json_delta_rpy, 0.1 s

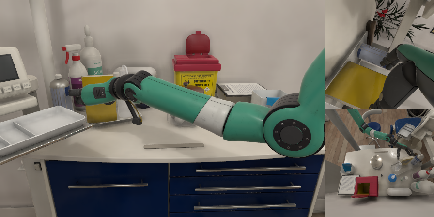R 680 -502 124, 17 -95 -26, 98 18 0, 119, tips 21 -14 152, 30 130 153, 6 130 155. Camera 478 309 388, -3 -93 -37, -100 3 -1

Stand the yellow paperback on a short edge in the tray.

{"arm": {"position": {"x": -6.0, "y": 12.7, "z": 13.1}}}
